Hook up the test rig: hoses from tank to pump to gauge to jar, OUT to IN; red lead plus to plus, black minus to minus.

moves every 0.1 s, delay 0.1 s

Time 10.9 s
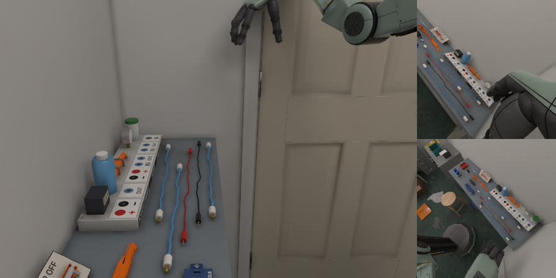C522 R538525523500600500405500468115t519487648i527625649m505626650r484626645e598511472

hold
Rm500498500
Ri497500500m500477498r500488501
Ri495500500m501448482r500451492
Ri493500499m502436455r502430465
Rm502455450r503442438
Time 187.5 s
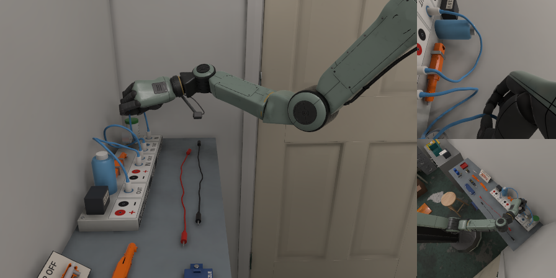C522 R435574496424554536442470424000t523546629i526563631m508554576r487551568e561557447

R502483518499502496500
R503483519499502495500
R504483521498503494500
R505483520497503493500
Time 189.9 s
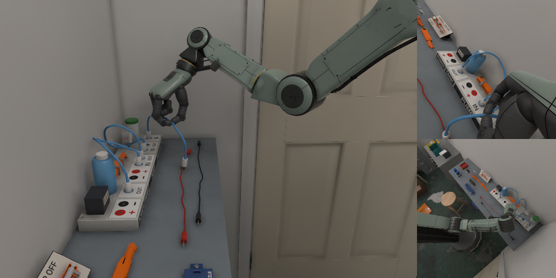C522 R470585483503600494413500450000t523546629i526563630m508554576r487552567e555551453

R502506494497501498500
hold
R500500501
hold
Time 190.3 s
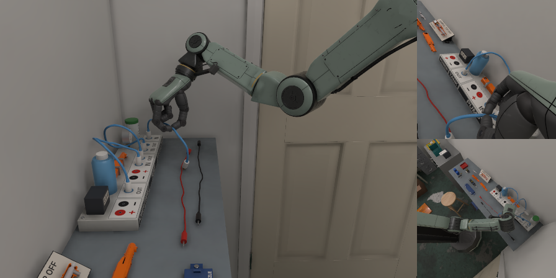C522 R470586481505599491413500451000t523546629i526563630m508554576r487552567e555551452

hold
R500495500499500499500
R501490500498500499500
R501488501497500499500
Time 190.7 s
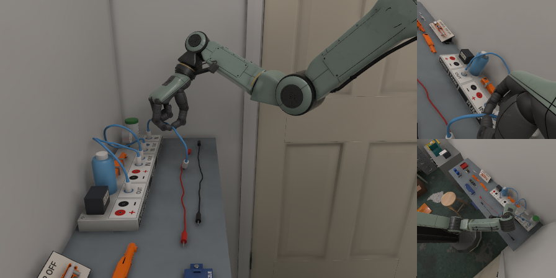C522 R471584481506599489413500451000t523546629i526563630m508554576r487552567e555550453

R501488501497500499500
R500488500498500498500
R501490500498499498500
R500493500
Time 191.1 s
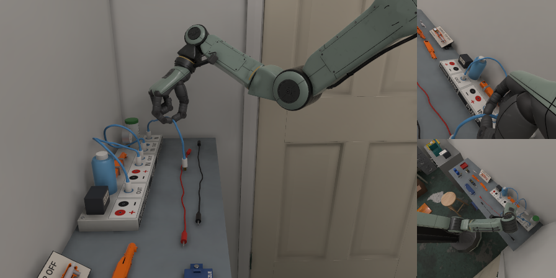C522 R471579481508599486413500451000t523546629i526563630m508554576r487552567e553547455

R500497500499500500500
hold
hold
hold
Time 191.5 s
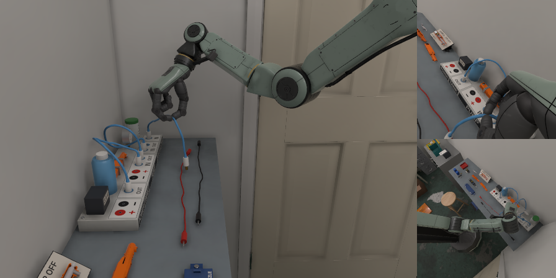C522 R471578481508598485413500451000t523546629i526563630m508554576r487552567e553547456

hold
hold
hold
hold
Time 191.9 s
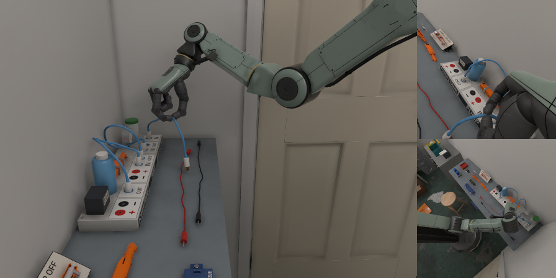C522 R471579481508598485413500451000t523546629i526563631m508554576r487552567e553547456

hold
hold
hold
R498501499501501501500
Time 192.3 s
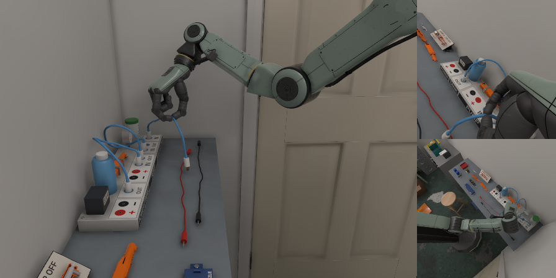C522 R471579481508598485413500451000t523546629i526563630m508554576r487552567e553547456

R495503498503503501500
R494505498505504502500
R495507500506504503500
R499509507507504504500
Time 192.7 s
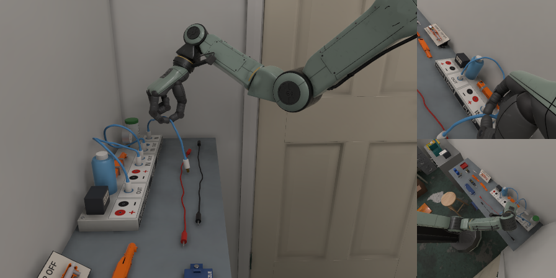C522 R469581481505599491411500455000t523546629i526563630m508554576r487552567e554550453

R502509515507503504500
R504508521507502503500
R504509523506502502500
R504509523506502503500
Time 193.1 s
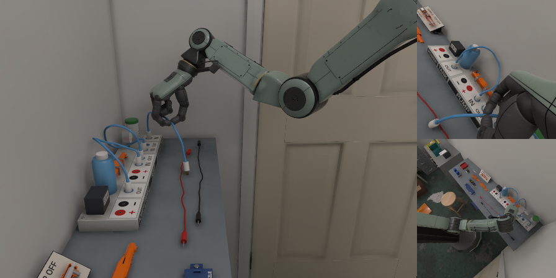C522 R470585490500600500409500459000t523546629i526563630m508554576r487552567e557552453

R503509523506502503500
R501511522507502503500
R498514519508502503500
R497517515507502503500
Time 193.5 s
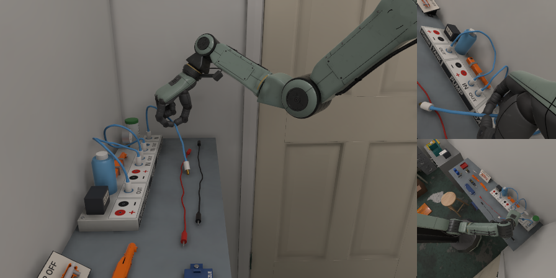C522 R470590500496599511408500462000t523546629i526563630m508554576r487552568e559553454

R496518510505502503500
R498519501502502501500
R500518492498501499500
R500516488496500498500
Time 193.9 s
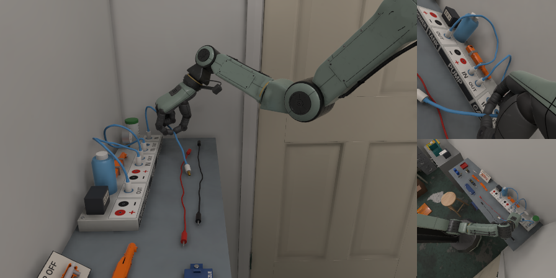C522 R469598501495599513407500464000t523546629i526563630m508554576r487552568e561555452

R501514486496499498500
R502511484496499499500
R503508483496499499500
R503507483496498498500
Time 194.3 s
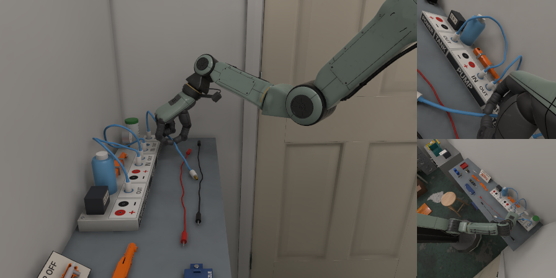C522 R470603494497600507407500463000t523546629i526563630m508554576r487552568e562557450

R502506484496498498500
R502506487497499499500
R502505490498499499500
R501502494
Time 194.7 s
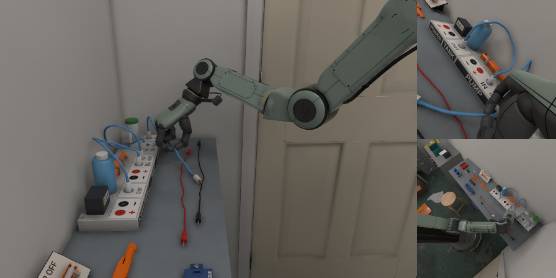C522 R471606488499600503408500460000t523546629i526563630m508554576r487552568e562558448

R500500498499500500500
hold
hold
hold
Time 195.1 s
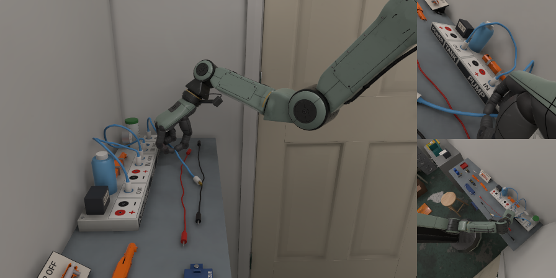C522 R471606487499600502408500460000t523546629i526563630m508554576r487552568e562558448

R497499504t501513493i502487493
R495498508t501512493i502488493
R494498510t501512494
R494498510i502489494
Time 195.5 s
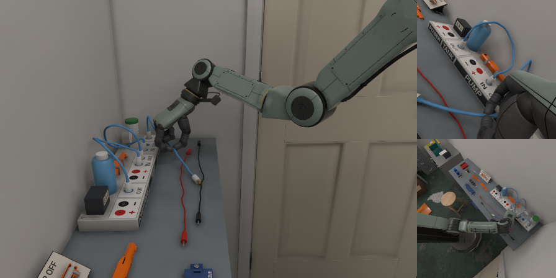C522 R469606490499600502408500460000t523546629i525563631m508554576r487552568e560556450

R494497509t501511494
R494498508
R496499506
Ri501490494
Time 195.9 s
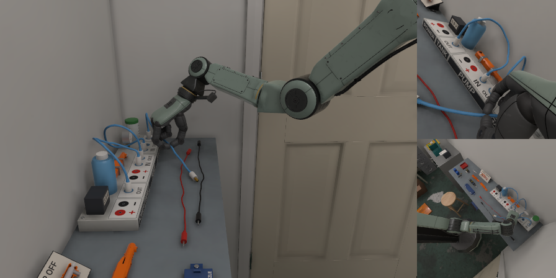C522 R467605493499600502408500460000t523546629i527563631m508554576r487552568e558552453

Rt500506496i499495496m500500503r500499502
Rt499497499i496505499m500498508r500499506
Rt499491500i494513500m500499509r500496509
Rt500491501i497513501m499500507r500498510
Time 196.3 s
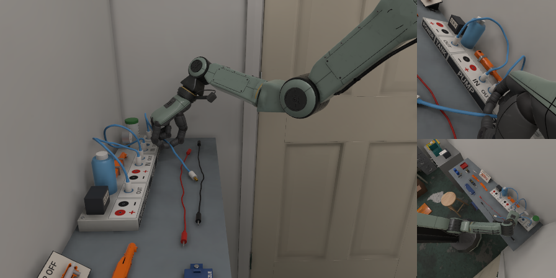C522 R467605494499600502408500460000t522542628i525569630m508552583r487549573e558552453

Rt500493501m499500506r500499507
Rt500498500i499503500
Rr500500501
R500499500
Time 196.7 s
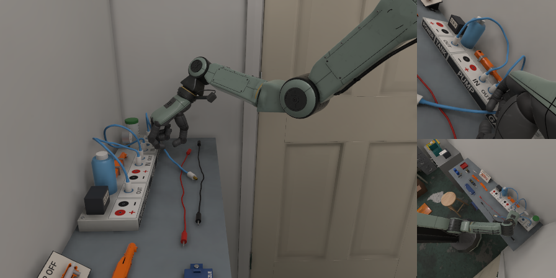C522 R467605494499600502408500460009t522536629i523577631m508552589r487548580e558552453

R500493500i500499500
R500487499
R502483497498500499500
R505483492495499498500
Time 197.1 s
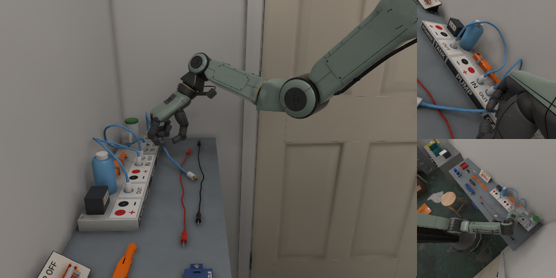C522 R467600493500600501408500460009t522536628i523577631m508552589r487548580e557552453

R510489486490499496500
R514497480486499494500
R516503477484498494500
R516506476483498494500
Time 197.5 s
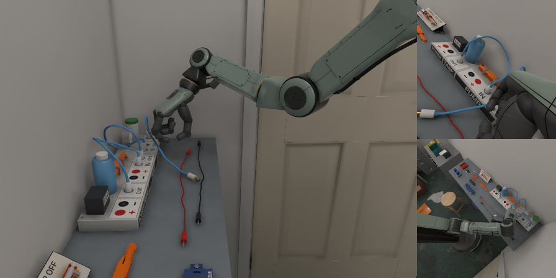C522 R473597484507598482409499459009t522536628i523577631m508552589r487548580e558552454

R516510475483498494500
R516513475483498494500
R516517476484498494500
R515519478485499494500
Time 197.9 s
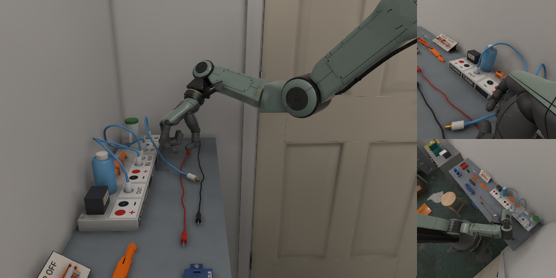C522 R481603472516590459410496456009t522536628i523577631m508552589r487548580e559553454

R513517482487499495500
R510513486490499496500
R505506492
hold
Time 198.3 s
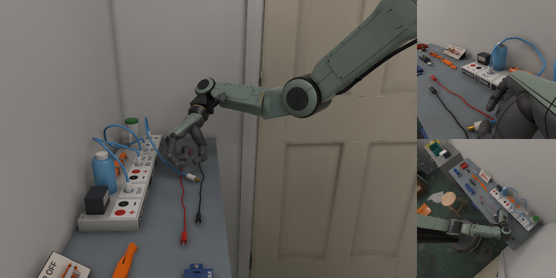C522 R485608465522582447410495456009t522536628i523577631m508552589r487548580e560553454

hold
hold
hold
hold
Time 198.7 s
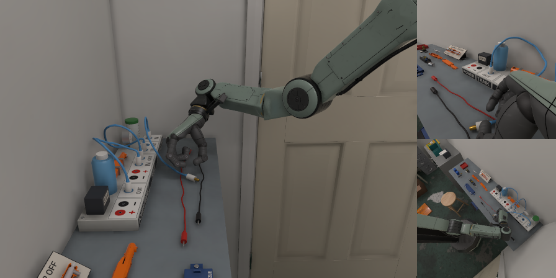C522 R485608465521582447410495456009t522536628i523577631m508552589r487548580e560553454

hold
hold
hold
hold
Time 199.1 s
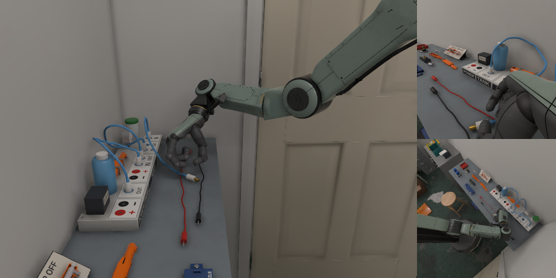C522 R485608465521582447410495456009t522536628i523577631m508552589r487548580e560553454

hold
hold
hold
hold
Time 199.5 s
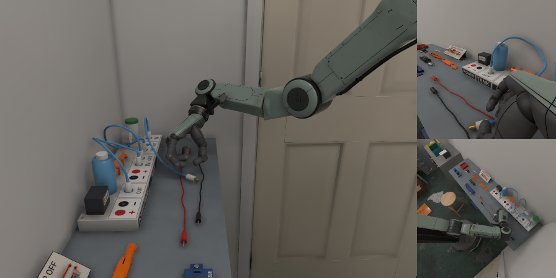C522 R485608465521582447410495456009t522536628i523577631m508552589r487548580e560553454

hold
hold
hold
hold
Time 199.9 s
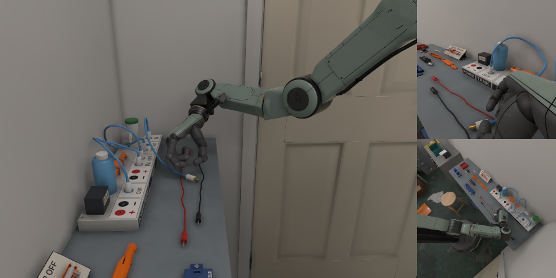C522 R485608465521582447410495456009t522536628i523577631m508552589r487548580e560553454

hold
Re500506500
Re501513500
Re501517499
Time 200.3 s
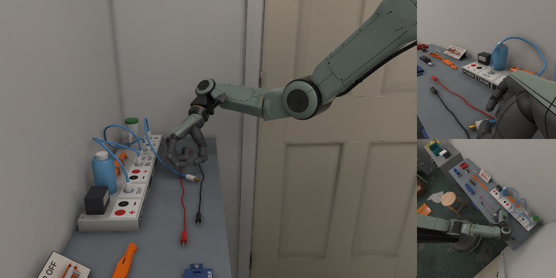C522 R485608465521582447410495456009t522536628i523577631m508552589r487548580e560556454

R500499500499500500500e501518500
Re500516500
R500500500e500513500
R500501500e500508500
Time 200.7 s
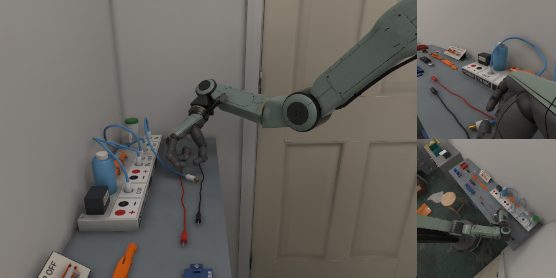C522 R485608465521582446410495456009t522536628i523577631m508552589r487548580e560563454

hold
hold
hold
R500500500
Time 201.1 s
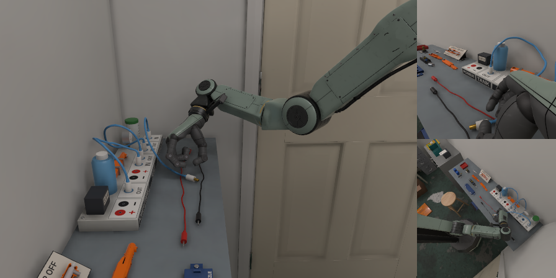C522 R485608465521582446410495456009t522536628i523577631m508552589r487548580e560563454

hold
R500500500500499500500
R500501499501494501500
R499503497502490501500
R497504496504486501500
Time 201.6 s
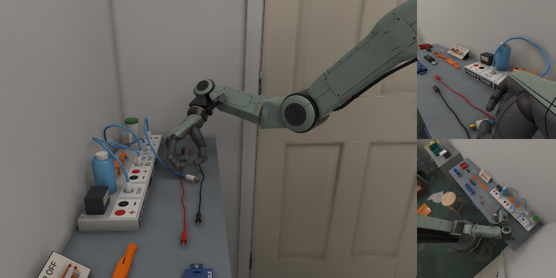C522 R485609465525582449414494449009t522536628i523577631m508552589r487548580e558561455

R497504496504483502500
R498504496504482503500
R498504496504482502500
R498503496503485502500
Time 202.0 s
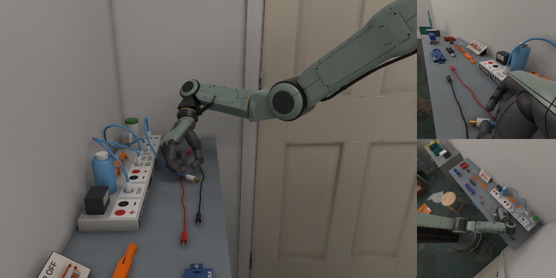C522 R484611463534586462431496428009t522536628i523577631m508552589r487548580e549553457

R499502497503489501500
R500501498502494500500
hold
hold
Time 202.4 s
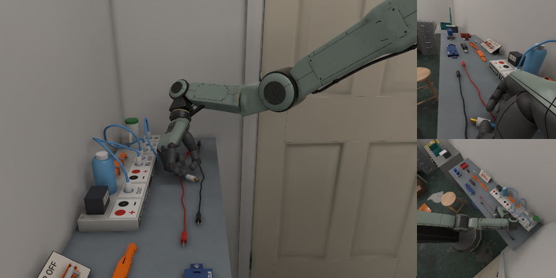C522 R484611463537587468439497421009t522536628i523577631m508552589r487548580e545549457

R500501500
R499506500499501501500
R499510500499502502500
R500511500
R500511500
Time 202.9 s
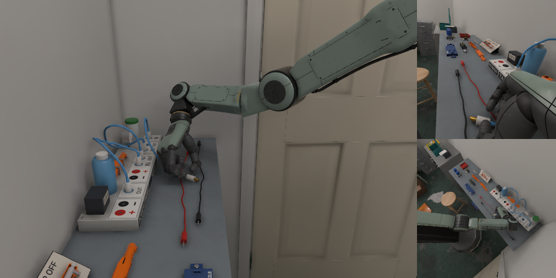C522 R484614463535588467438495422009t522536628i523577631m508552589r487548580e545549457

R500509500
R499507500
hold
hold
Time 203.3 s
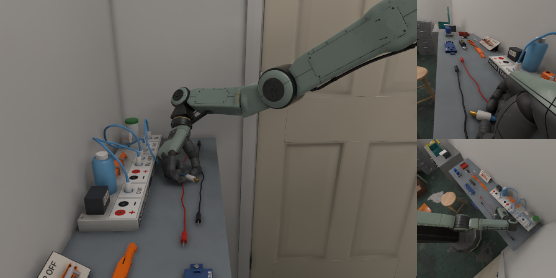C522 R484617463535588467438495422008t523537628i523577631m508552589r487548580e544547458

R500503499499500500500i500498500
Rt499504501i501495500
Ri501495500
Ri501495500
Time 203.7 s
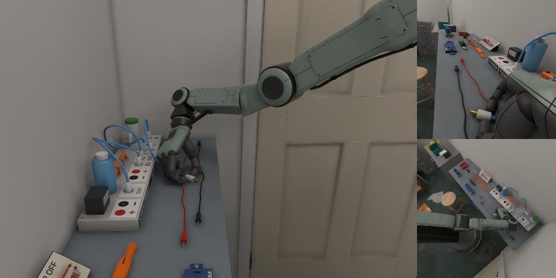C522 R484617463535587466438495422006t524538628i524574631m508552589r487548580e544547458

Ri500495500
Rt498500499i500496498r500500499
Rt499510495i502488493m500500497r500500497
Rt501519490i504480488m501500496r500500496
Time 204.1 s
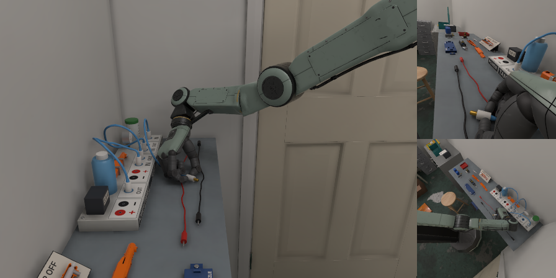C522 R484617463535587466438495422003t524539628i524570631m508552589r487548580e544547458

Rt501522489i504479487r500500496
Ri504480488m500500496r500500496
Rt501522489m500500496r500500497
Rm500500496r500500497
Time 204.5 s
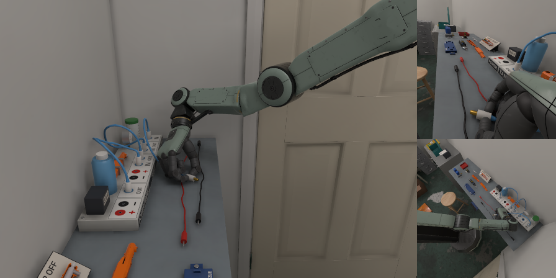C522 R484617463535587466438495422001t524540628i525568630m508552584r487548574e544547458

Rt502523488i504480487m500500496r500501497
hold
Rm500500497r500501497
R500500499
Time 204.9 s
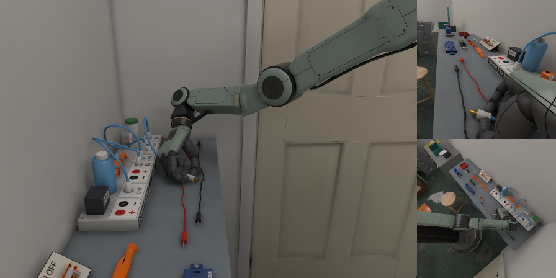C522 R484617463535587466438495422001t524540628i525568630m508552579r487549571e544547458

R500490501500500501500m500501498r500501497
R500480503501501502500t501521489i504480488m500501498
R501480504503502504500t500517492i503484491m500501498r500501498
R502487504504503507500t501515493i503485492m500501498r500502499
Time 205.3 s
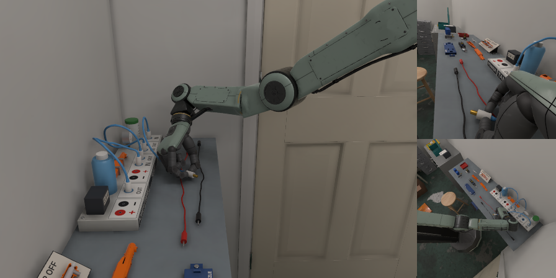C522 R483612464532589468437495422001t523540628i525568630m508553576r487550568e548553456

R501490504505503508500t501518491i502483490m500501499
R501490506506504509500t502520489i503481489
R501489508507505512500t503523488i504479487
R502489511509505513500t503524487i503478486
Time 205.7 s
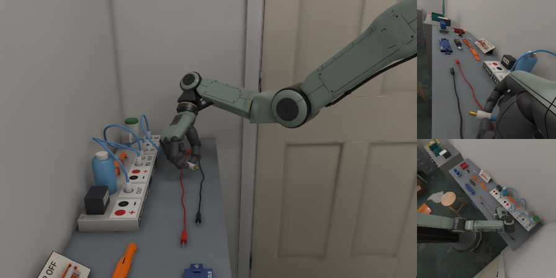C522 R483607466518595475434493425001t522540629i526568630m508554575r487552567e557562452

R503489513510505514500t503522488i504480487
R503491515510505514500t503520490i504482489
R503493517511505514500t503522488i504480487
R502494518511505514500t502519490i503483490
